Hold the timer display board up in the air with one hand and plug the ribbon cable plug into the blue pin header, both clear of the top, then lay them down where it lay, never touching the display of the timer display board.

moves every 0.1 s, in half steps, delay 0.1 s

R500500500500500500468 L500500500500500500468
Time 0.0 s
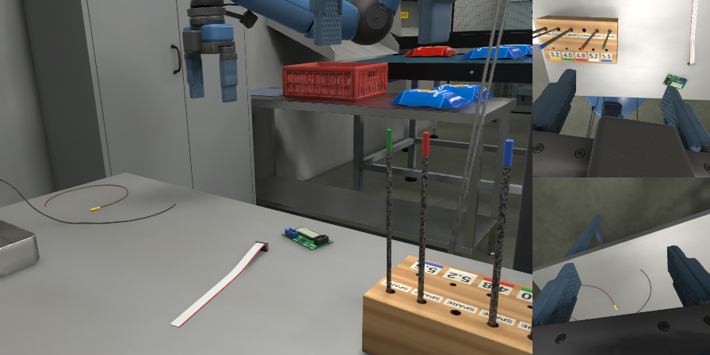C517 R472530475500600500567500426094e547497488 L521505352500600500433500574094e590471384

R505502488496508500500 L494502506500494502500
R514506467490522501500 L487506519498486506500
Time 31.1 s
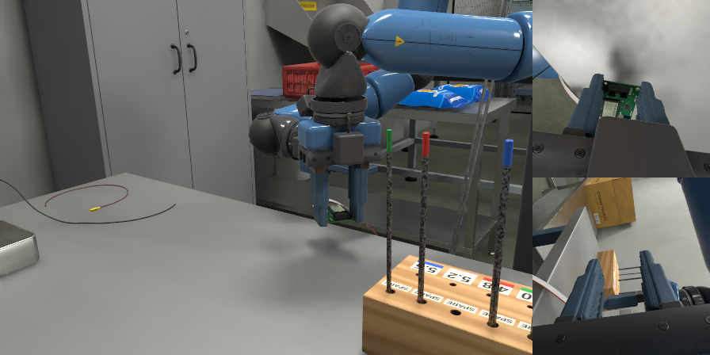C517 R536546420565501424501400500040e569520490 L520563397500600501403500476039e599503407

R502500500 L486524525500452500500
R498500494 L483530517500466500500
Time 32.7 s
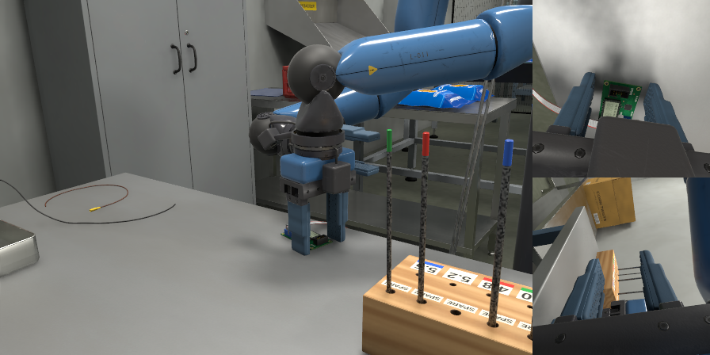C517 R536546419565501424501400500040e568520490 L514574402500600500419500441056e591497409

L500478500
L500454500
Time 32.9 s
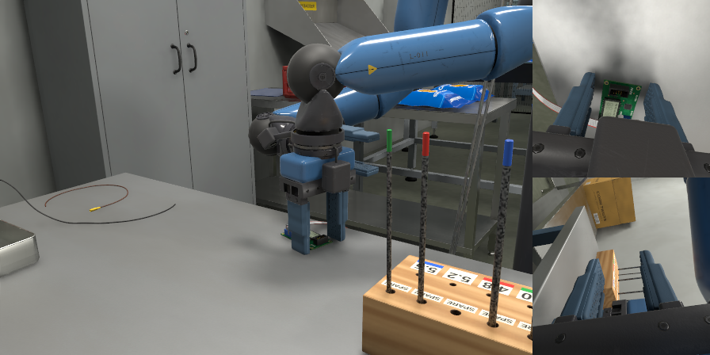C517 R536546418565500424501400500040e568520490 L514573402500600501419501441056e592497409

L500434500
L500422500
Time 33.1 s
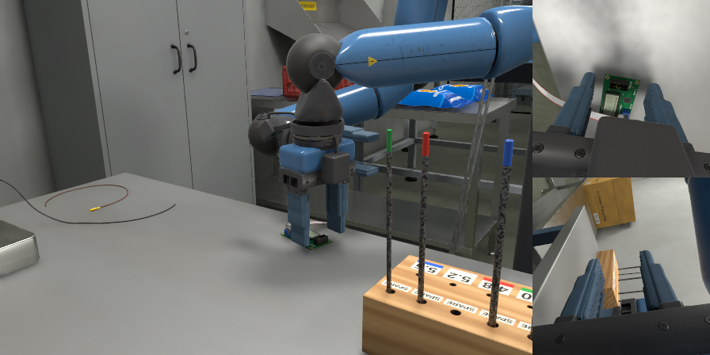C517 R536546418565500424501400500040e568520490 L514566402500600501419500441056e593499409

L502424500
L500438500
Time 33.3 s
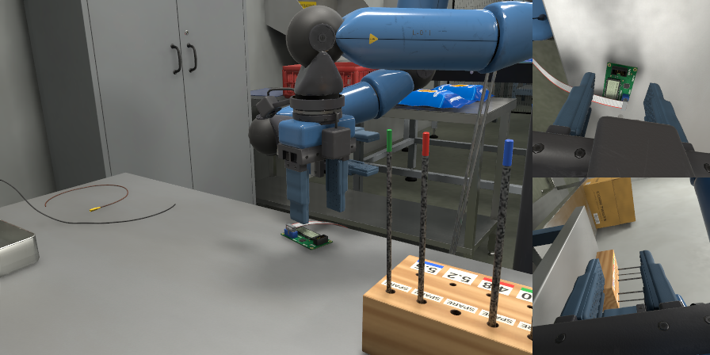C517 R536546418565500424501400500040e568520490 L514558402500600501419500441056e594499409

L500458500
L500478500
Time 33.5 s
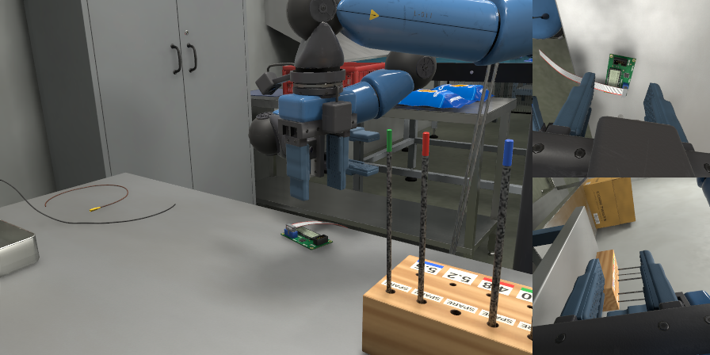C517 R536546418565500424501400500040e568520490 L514552402500600501419500441056e593499409

hold
hold
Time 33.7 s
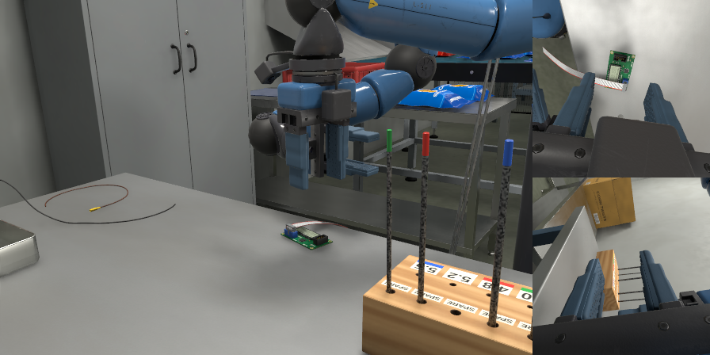C517 R536546418565500424501400500040e568520490 L514550402500600501419500441056e593499409

hold
hold
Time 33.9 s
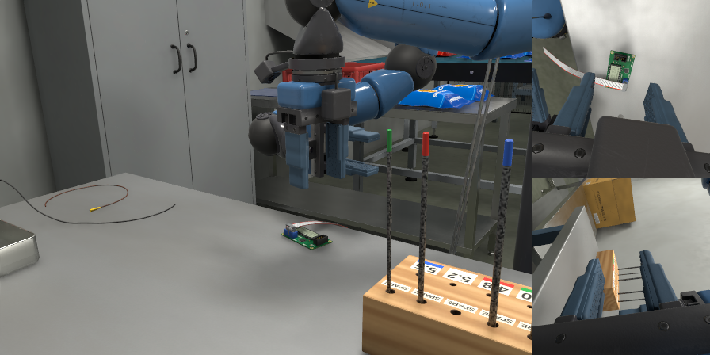C517 R536546418565500424501400500040e568520490 L514550402500600501419501441056e593499409

hold
hold
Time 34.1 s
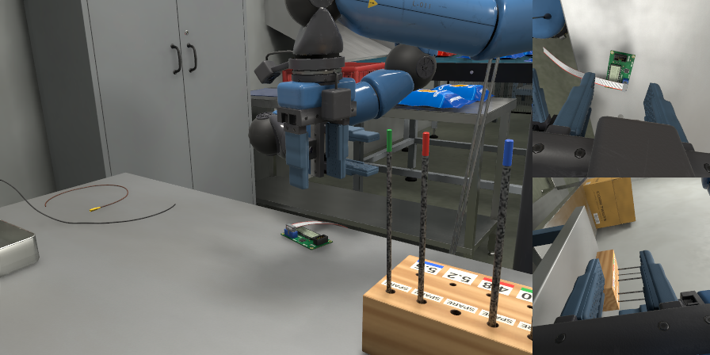C517 R536546418565500424501400500040e568520490 L514550402500600501419501441056e593498409

hold
hold
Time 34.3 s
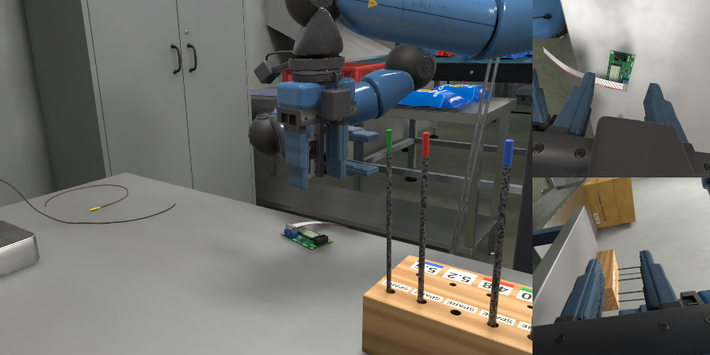C517 R536546418565500424501400500040e568520490 L514550402500600501419501441056e593498409

hold
hold
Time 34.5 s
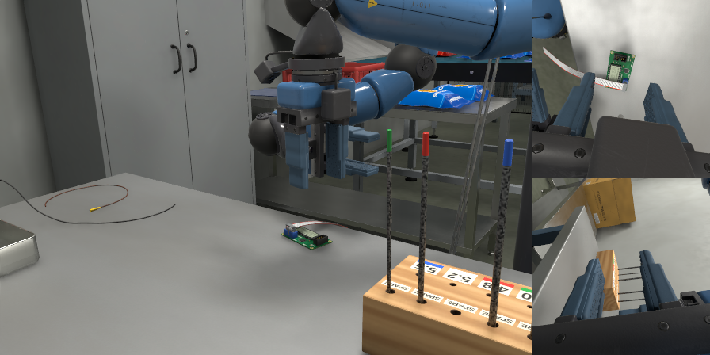C517 R536546418565500424501400500040e568520490 L514550402500600501419501441056e593498409

done
